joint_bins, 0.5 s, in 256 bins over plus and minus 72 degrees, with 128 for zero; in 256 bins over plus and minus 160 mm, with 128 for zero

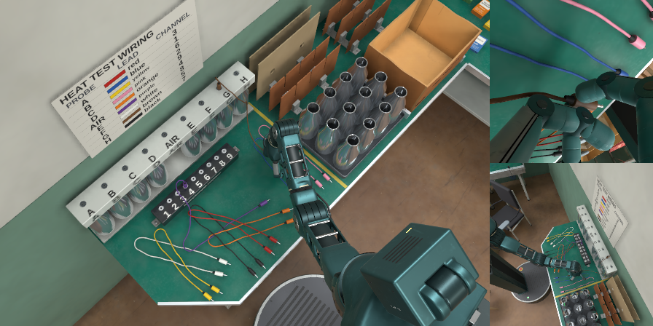R joints 36 38 65 8 -90 152, 454 -287 61, -41 7 -91, -90 11 41, 21, tips 0 29 104, 12 7 135, -12 7 135. Torso joints 646. Base. Camera 190 252 1505, 24 -30 -92, -77 -64 1

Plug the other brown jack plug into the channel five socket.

125 118 167 150 123 131 11 128 128 128 128 128 128 128 128 128 128 128 128 128
